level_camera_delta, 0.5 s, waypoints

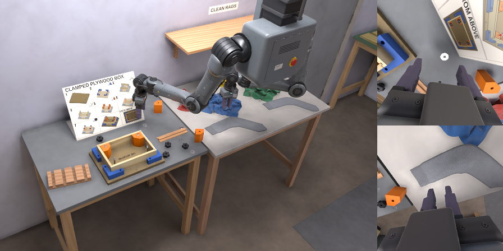R 327 1253 1693, 0 100 0, 92 0 39, 22. L -166 1308 1651, 0 100 0, 15 0 99, 73. Base. Camera 1420, 5 64 76, 100 -8 0

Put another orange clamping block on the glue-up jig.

R500500500 L550500587501584500500
